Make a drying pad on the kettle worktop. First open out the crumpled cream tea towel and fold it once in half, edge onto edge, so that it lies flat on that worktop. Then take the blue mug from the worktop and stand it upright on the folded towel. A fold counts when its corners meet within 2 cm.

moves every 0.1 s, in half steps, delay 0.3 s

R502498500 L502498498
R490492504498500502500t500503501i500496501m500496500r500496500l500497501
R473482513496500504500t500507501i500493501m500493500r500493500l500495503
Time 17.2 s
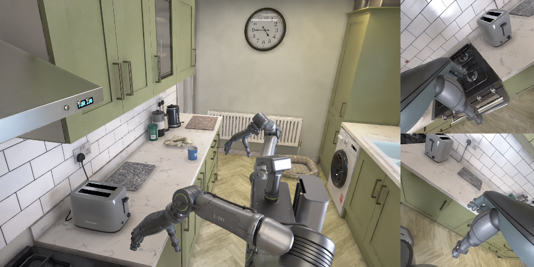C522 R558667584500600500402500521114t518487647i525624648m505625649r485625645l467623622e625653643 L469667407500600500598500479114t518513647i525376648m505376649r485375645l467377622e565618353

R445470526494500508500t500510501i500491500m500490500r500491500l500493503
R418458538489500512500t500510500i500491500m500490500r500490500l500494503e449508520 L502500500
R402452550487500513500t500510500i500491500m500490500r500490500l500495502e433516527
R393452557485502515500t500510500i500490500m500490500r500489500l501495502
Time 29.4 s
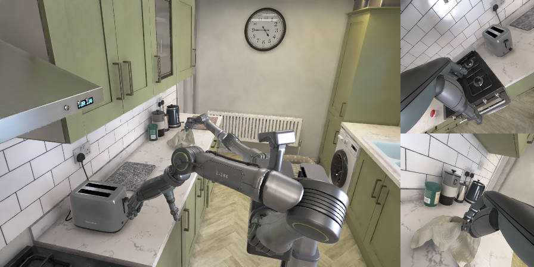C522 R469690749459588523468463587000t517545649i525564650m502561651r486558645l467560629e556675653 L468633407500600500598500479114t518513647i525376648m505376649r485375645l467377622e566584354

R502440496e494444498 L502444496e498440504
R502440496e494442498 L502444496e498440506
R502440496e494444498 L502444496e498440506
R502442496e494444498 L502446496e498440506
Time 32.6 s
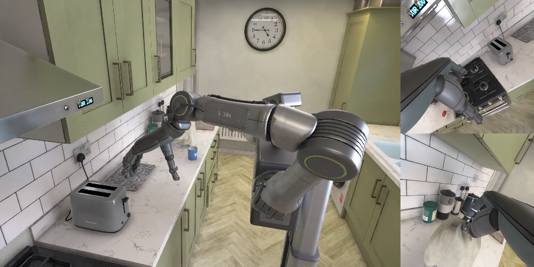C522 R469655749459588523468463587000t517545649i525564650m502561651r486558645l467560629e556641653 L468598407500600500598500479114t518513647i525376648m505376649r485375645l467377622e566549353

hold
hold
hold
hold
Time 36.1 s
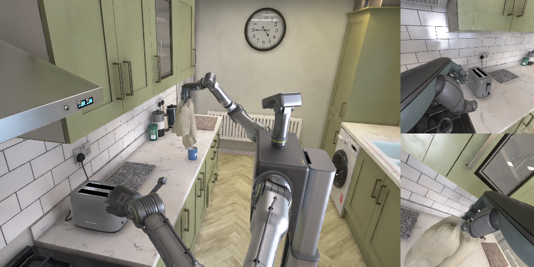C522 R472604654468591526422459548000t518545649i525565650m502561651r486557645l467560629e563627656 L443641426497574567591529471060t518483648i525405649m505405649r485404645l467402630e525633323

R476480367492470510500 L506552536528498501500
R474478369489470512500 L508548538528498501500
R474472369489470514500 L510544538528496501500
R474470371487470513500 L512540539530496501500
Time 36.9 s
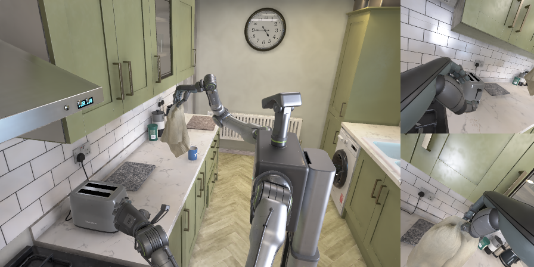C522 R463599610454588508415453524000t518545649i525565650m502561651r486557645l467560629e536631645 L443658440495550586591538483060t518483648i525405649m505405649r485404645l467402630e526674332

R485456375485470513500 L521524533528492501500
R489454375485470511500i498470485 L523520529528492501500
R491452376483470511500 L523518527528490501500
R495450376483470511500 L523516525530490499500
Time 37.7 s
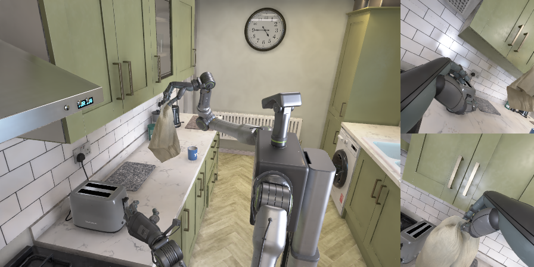C522 R456585567445580476417444504000t518545649i525565650m502561651r486557645l467560629e509629623 L448666451487519597591541504060t518483648i525405649m505405649r485404645l467402630e538708353

R515448377486470507500 L527502513528486499500
R519448379484470505500 L528500511526486499500
R523450385486472505500 L526500507524488501500
R523456397488474505500 L524500505522488501500
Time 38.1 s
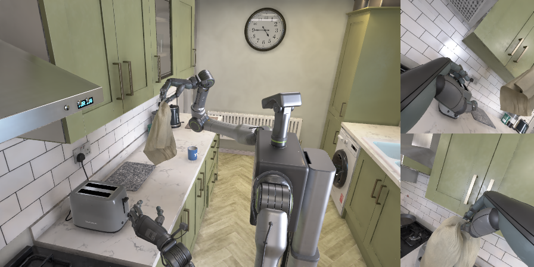C522 R457575543447574459421440494000t518545649i525565650m502561651r486557645l467560629e496625606 L452667454479501598590539519060t518483648i525405649m505405649r485404645l467402630e549723369

R522464417490478504500 L520498503518490501500
R519472437492484504500 L516496503514492501500
R514482463494490502500
L506496500504498500500
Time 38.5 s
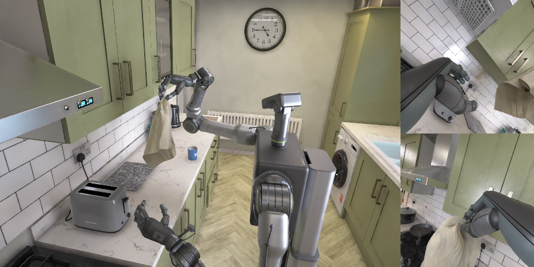C522 R459568526452570447423437487000t519545649i525565650m502561651r486557645l467560629e491622595 L455667455473489596589536529060t518483648i525405649m505405649r485404645l467402630e556729379

L504498500
hold
hold
hold
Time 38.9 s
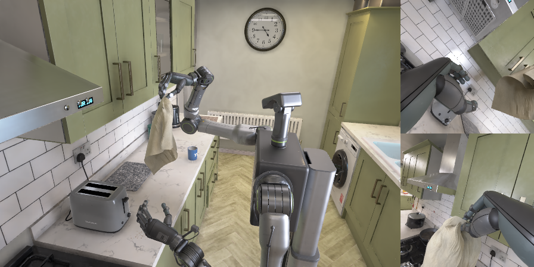C522 R461565517455567441425436484000t519545649i525565650m502561651r486557645l467560629e488621589 L457666455469483594587534535060t518483648i525405649m505405649r485404645l467402630e561731385

hold
R506500504 L504496502
hold
L506496502
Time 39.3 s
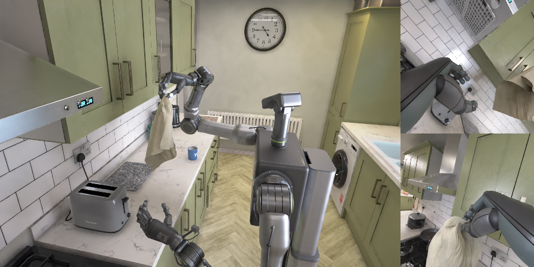C522 R461565517455567441425436484000t519545649i525565650m502561651r486557645l467560629e488621589 L457666455469483594587534535060t518483648i525405649m505405649r485404645l467402630e561731385

hold
hold
hold
hold
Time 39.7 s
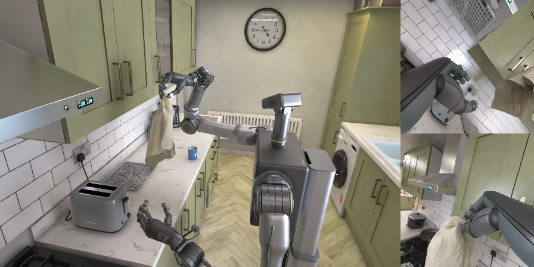C522 R462565517455567441425436484000t519545649i525565650m502561651r486557645l467560629e489621590 L457666455470483594588534535060t518483648i525405649m505405649r485404645l467402630e561731385

hold
hold
hold
hold
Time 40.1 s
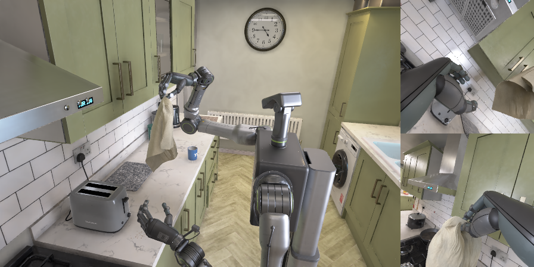C522 R462565517455567441425436484000t519545649i525565650m502561651r486557645l467560629e489621590 L457666455470483594588534535060t518483648i525405649m505405649r485404645l467402630e561731385

hold
hold
hold
hold
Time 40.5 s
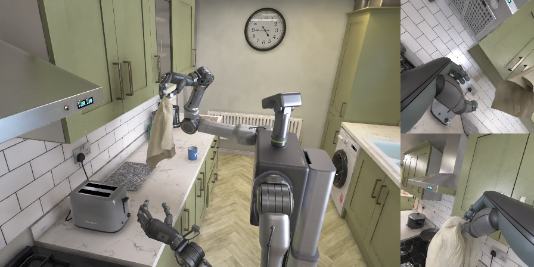C522 R462565517455567441425436484000t519545649i525565650m502561651r486557645l467560629e489621590 L457666455470483594588534535060t518483648i525405649m505405649r485404645l467402630e561731385

hold
hold
hold
hold
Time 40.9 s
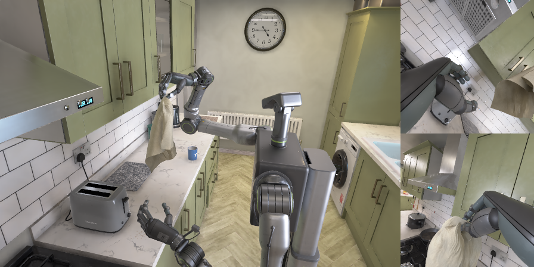C522 R462565517455567441425436484000t519545649i525565650m502561651r486557645l467560629e489621590 L457666455470483594588534535060t518483648i525405649m505405649r485404645l467402630e561731385

hold
hold
hold
hold
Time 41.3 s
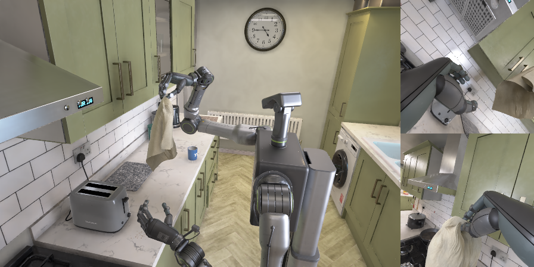C522 R462565517455567441425436484000t519545649i525565650m502561651r486557645l467560629e489621590 L457666455470483594588534535060t518483648i525405649m505405649r485404645l467402630e561731385

hold
hold
hold
hold
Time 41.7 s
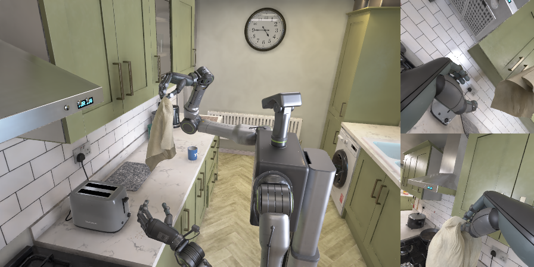C522 R462565517455567441425436484000t519545649i525565650m502561651r486557645l467560629e489621590 L457666455470483594588534535060t518483648i525405649m505405649r485404645l467402630e561731385

hold
hold
hold
hold
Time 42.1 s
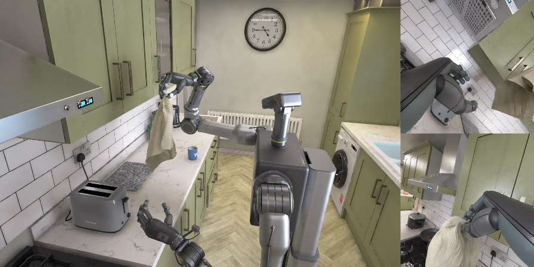C522 R462565517455567441425436484000t519545649i525565650m502561651r486557645l467560629e489621590 L457666455470483594588534535060t518483648i525405649m505405649r485404645l467402630e561731385

hold
hold
hold
hold
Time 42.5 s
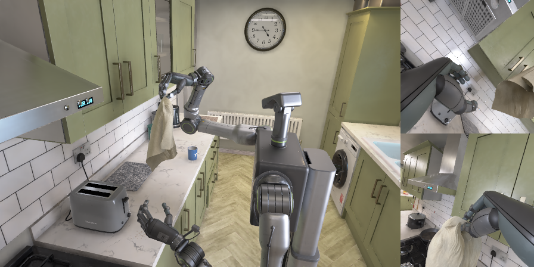C522 R462565517455567441425436484000t519545649i525565650m502561651r486557645l467560629e489621590 L457666455470483594588534535060t518483648i525405649m505405649r485404645l467402630e561731385

hold
hold
hold
hold
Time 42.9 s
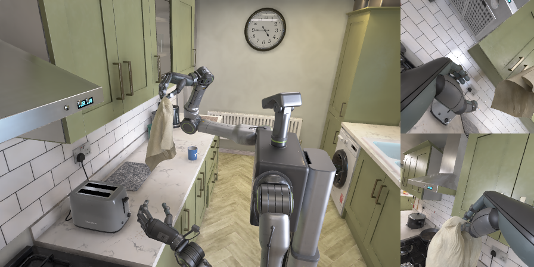C522 R462565517455567441425436484000t519545649i525565650m502561651r486557645l467560629e489621590 L457666455470483594588534535060t518483648i525405649m505405649r485404645l467402630e561731385

hold
hold
hold
hold
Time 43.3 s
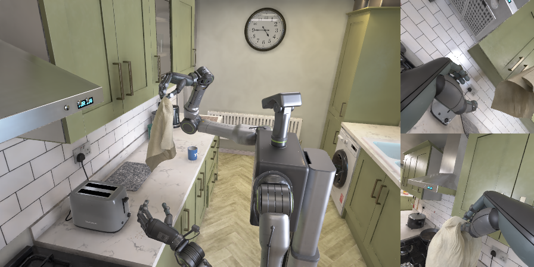C522 R462565517455567441425436484000t519545649i525565650m502561651r486557645l467560629e489621590 L457666455470483594588534535060t518483648i525405649m505405649r485404645l467402630e561731385

hold
hold
hold
hold
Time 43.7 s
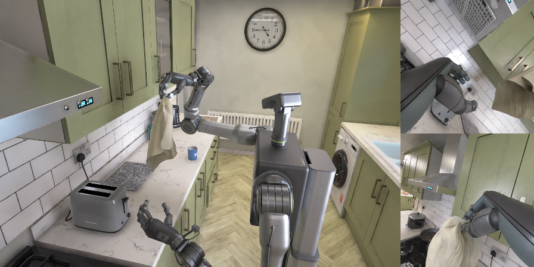C522 R462565517455567441425436484000t519545649i525565650m502561651r486557645l467560629e489621590 L457666455470483594588534535060t518483648i525405649m505405649r485404645l467402630e561731385

hold
hold
hold
hold
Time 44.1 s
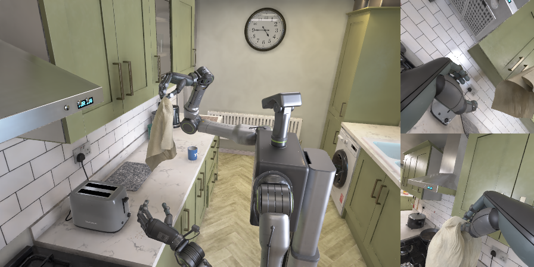C522 R462565517455567441425436484000t519545649i525565650m502561651r486557645l467560629e489621590 L457666455470483594588534535060t518483648i525405649m505405649r485404645l467402630e561731385

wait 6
R504488492 L490488496502496506500
R507478480 L476478491505490514500
R510462462 L461464482507482524500
R512450448 L451452476511478532500
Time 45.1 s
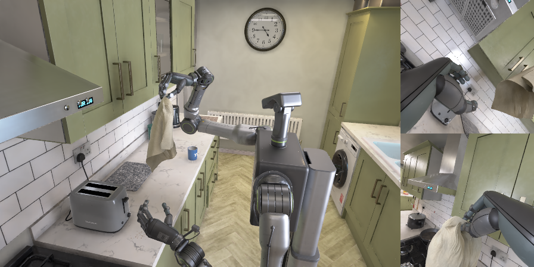C522 R462565517455567441425436484000t519545649i525565650m502561651r486557645l467560629e488621589 L457665455469482593587534535060t518483648i525405649m505405649r485404645l467402630e561731385

R513444440 L447446474510474536500
R515440437 L447442472512472539500
R515440437 L451442474512470539500
R515438439 L457442476512470539500
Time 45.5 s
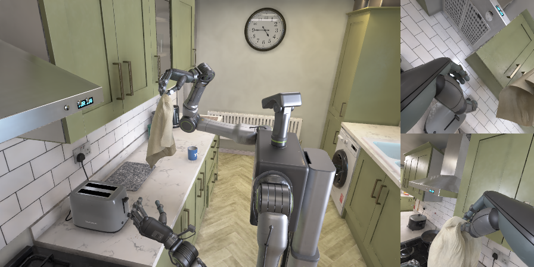C522 R462559511455567441425436484000t519545649i525565650m502561651r486557645l467560629e487617583 L450660452464474590578544544060t518483648i525405649m505405649r485404645l467402630e556732387

R515438441 L465444480512470541500
R515438439 L469446483512472541500
R515438439 L475448485510472540500
R515438439 L479448485510472540500
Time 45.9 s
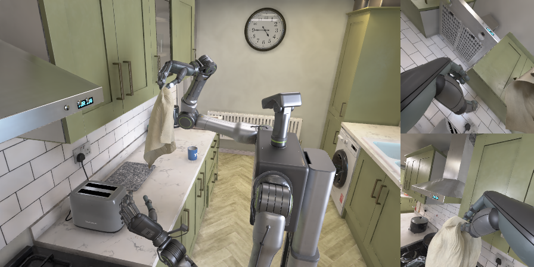C522 R464550501455567441425436484000t519545649i525565650m502561651r486557645l467560629e485607571 L441650447457460581559556558060t518483648i525405649m505405649r485404645l467402630e546731391

R515438439 L485450487510472540500
R517438441 L490450492510472540500
R517438441 L494454496510472538500
R515438441 L498456500510472540500
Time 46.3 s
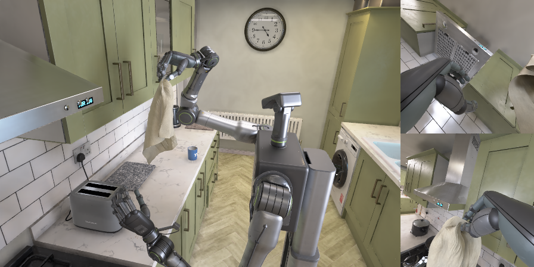C522 R465540490456567441425436484000t519545649i525565650m502561651r486557645l467560629e485597559 L437641444456446571535563569060t518483648i525405649m505405649r485404645l467402630e535730397

R515438441 L502458502510472540500
R515440441 L506460506510474540500
R515440439 L512464511510474540500
R515440441 L515466515510476542500
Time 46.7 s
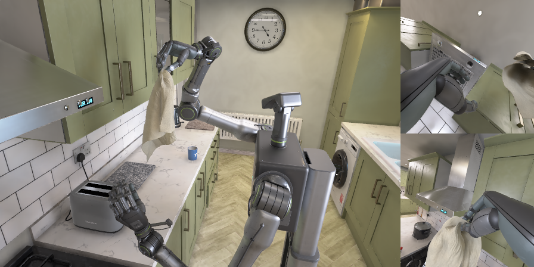C522 R467529479456567441425436484000t519545649i525565650m502561651r486557645l467560629e489585547 L435632442460430560505563577060t518483648i525405649m505405649r485404645l467402630e523727405

R514442445 L517470517512476543500
R514446449 L519474521510476542500
R512456458 L523478525510478542500
R509466470 L525480529510478542500
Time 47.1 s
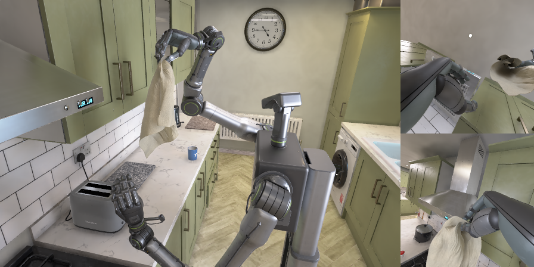C522 R469520469456568441425436484000t519545649i525565650m502561651r486557645l467560629e493578540 L437627443468420551482558580060t518483648i525405649m505405649r485404645l467402630e516725410

R509480482 L527484531512480545500
L528488535512480545500
L528492537510482542500
R504496502 L528496535508486538500
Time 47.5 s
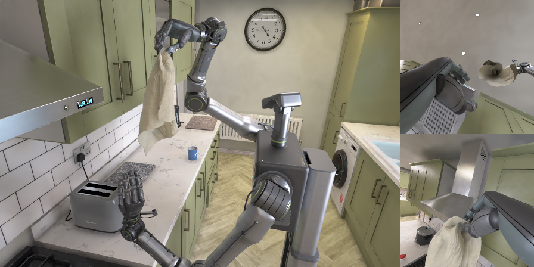C522 R470513462455567441425436484000t519545649i525565650m502561651r486557645l467560629e498570533 L442623446485410541456543579060t518483648i525405649m505405649r485404645l467402630e504719419

L525498529507488532500
L519498523505492524500
L513498515503496516500
L508498508502498508500
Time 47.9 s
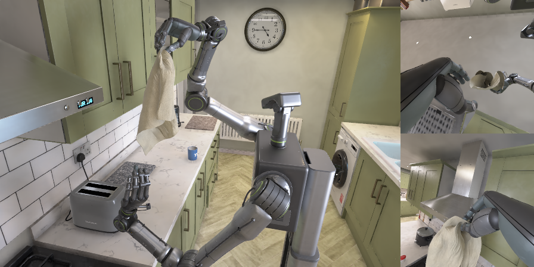C522 R470513462455567441425436484000t519545649i525565650m502561651r486557645l467560629e498570533 L446622451500406535442529576060t518483648i525405649m505405649r485404645l467402630e497714424

hold
hold
hold
hold
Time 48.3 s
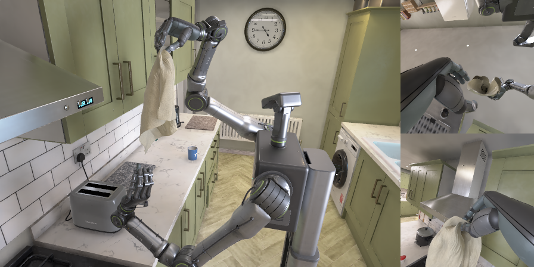C522 R470513461455567441425436484000t519545649i525565650m502561651r486557645l467560629e498569533 L448623453507406533438522575060t518483648i525405649m505405649r485404645l467402630e494711426

hold
R504498504
hold
hold
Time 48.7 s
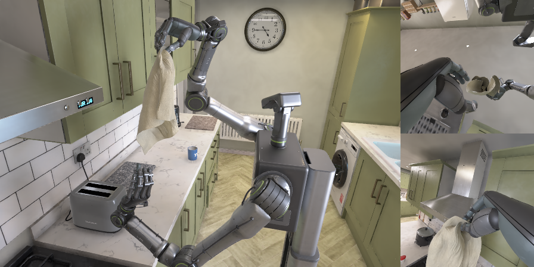C522 R470513461455567441425436484000t519545649i525565650m502561651r486557645l467560629e498569533 L448623453507406533438522575060t518483648i525405649m505405649r485404645l467402630e494711426

R506498504
hold
hold
hold
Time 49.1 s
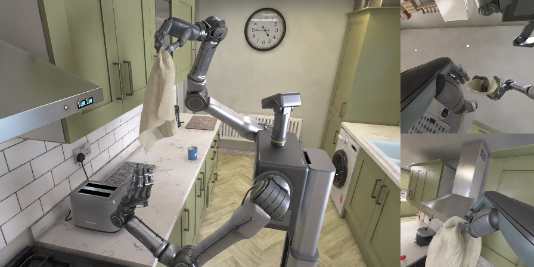C522 R470513462455567441425436484000t519545649i525565650m502561651r486557645l467560629e498569533 L448623453507406533438522575060t518483648i525405649m505405649r485404645l467402630e494711426

hold
hold
hold
hold
hold
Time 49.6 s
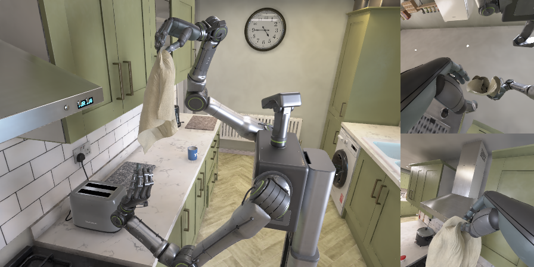C522 R470513462455567441425436484000t519545649i525565650m502561651r486557645l467560629e498569533 L448623453507406533438522575060t518483648i525405649m505405649r485404645l467402630e494711426

hold
hold
hold
hold
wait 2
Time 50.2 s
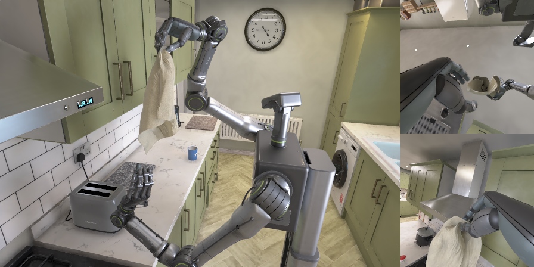C522 R470513462455567441425436484000t519545649i525565650m502561651r486557645l467560629e498569533 L448623453507406533438522575060t518483648i525405649m505405649r485404645l467402630e494711426

hold
hold
hold
hold
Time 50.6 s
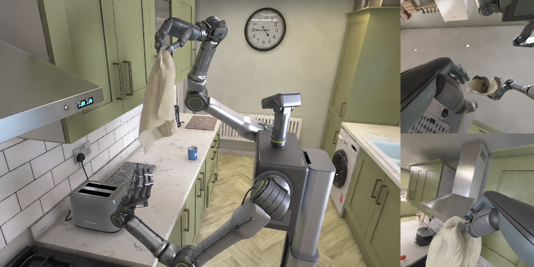C522 R470513462455567441425436484000t519545649i525565650m502561651r486557645l467560629e498569533 L448623453507406533438522575060t518483648i525405649m505405649r485404645l467402630e494711426

hold
hold
hold
hold
hold
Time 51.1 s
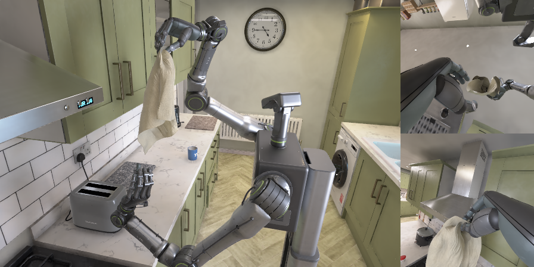C522 R470513462455567441425436484000t519545649i525565650m502561651r486557645l467560629e498569533 L448623453507406533438522575060t518483648i525405649m505405649r485404645l467402630e494711426

hold
hold
hold
hold
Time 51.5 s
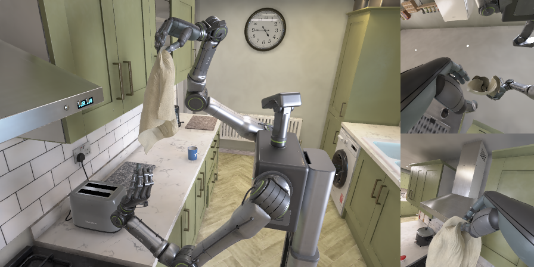C522 R470513462455567441425436484000t519545649i525565650m502561651r486557645l467560629e498569533 L448623453507406533438522575060t518483648i525405649m505405649r485404645l467402630e494711426

L506492504504496504500
L508484506506490510500
L510474510511482519500
L509468512515476525500
L511464515517474527500
L511460515517472527500
